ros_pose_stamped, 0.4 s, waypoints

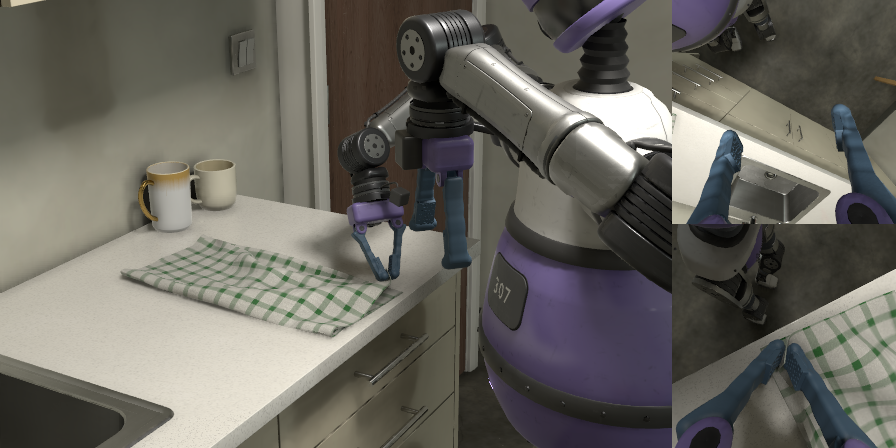R 237 -342 41, -6 46 -88, 100 7 -3, 1. L 340 232 328, 0 0 -100, 0 100 0, 100. Camera 698 1293 763, -21 -91 -35, -97 23 -2
right_pose: {position: {x: 0.2373, y: -0.3421, z: 0.0409}, orientation: {x: -0.665, y: -0.707, z: -0.155, w: 0.185}}
right_gripper: {position: 0.0014}
left_pose: {position: {x: 0.3404, y: 0.2317, z: 0.3280}, orientation: {x: 0.000, y: -1.000, z: 0.000, w: 0.000}}
left_gripper: {position: 0.1000}

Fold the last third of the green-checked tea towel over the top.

right_pose: {position: {x: 0.2342, y: -0.3409, z: 0.0266}, orientation: {x: -0.664, y: -0.708, z: -0.154, w: 0.184}}
right_gripper: {position: 0.0003}
left_pose: {position: {x: 0.3404, y: 0.2312, z: 0.3281}, orientation: {x: 0.000, y: -1.000, z: 0.000, w: 0.001}}
